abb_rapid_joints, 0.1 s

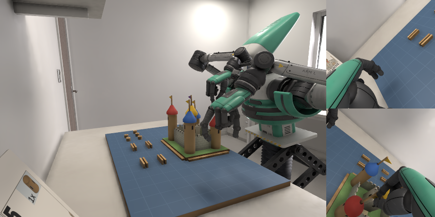R joints 133 9 -85 113 80 -99 99, 381 97 227, 12 -6 -99, 99 6 12, 0, tips 15 41 125, 16 54 126, 6 44 70, -10 40 62, -21 40 55. L joints 138 88 -108 122 81 -74 33, 482 342 171, 0 1 -100, -100 3 0, 70, tips 15 -4 124, 24 -89 125, 6 -90 126, -10 -40 66, -22 -39 60. Torso joints 186. Base. Camera 753 832 347, -20 -96 -18, -98 21 -3
T_ROB_R: MoveAbsJ [132.7,8.6,-84.9,113.4,79.9,-98.7,98.7], vmax, fine, tool0;
T_ROB_R: g_MoveTo 0.0;
T_ROB_R: Set_thumb [15.3,41.1,124.6];
T_ROB_R: Set_index [16.4,54.1,125.6];
T_ROB_R: Set_middle [6.1,43.5,69.7];
T_ROB_R: Set_ring [-9.7,40.4,61.6];
T_ROB_R: Set_little [-21.2,40.3,55.5];
T_ROB_L: MoveAbsJ [137.7,88.3,-107.6,121.5,80.6,-74.1,33.1], vmax, fine, tool0;
T_ROB_L: g_MoveTo 70.5;
T_ROB_L: Set_thumb [15.2,-3.8,124.4];
T_ROB_L: Set_index [24.3,-88.8,125.4];
T_ROB_L: Set_middle [6.3,-89.6,125.6];
T_ROB_L: Set_ring [-9.9,-40.3,65.8];
T_ROB_L: Set_little [-21.6,-38.8,59.7];
Set_torso [186.4];
Set_base [0.0,0.0,0.0];

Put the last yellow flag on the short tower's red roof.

T_ROB_R: MoveAbsJ [132.2,8.4,-85.6,113.9,79.4,-98.8,99.9], vmax, fine, tool0;
T_ROB_R: Set_thumb [15.1,46.4,123.0];
T_ROB_R: Set_index [17.2,49.2,124.1];
T_ROB_R: Set_middle [6.0,43.5,70.2];
T_ROB_R: Set_ring [-9.8,40.5,62.3];
T_ROB_R: Set_little [-20.9,40.3,55.3];
T_ROB_L: g_MoveTo 71.0;
T_ROB_L: Set_thumb [15.3,-3.9,124.4];
T_ROB_L: Set_index [24.3,-89.0,125.4];
T_ROB_L: Set_middle [6.2,-89.8,125.6];
T_ROB_L: Set_ring [-9.9,-40.3,65.4];
T_ROB_L: Set_little [-21.5,-38.8,59.8];
Set_base [0.0,-0.2,0.0];
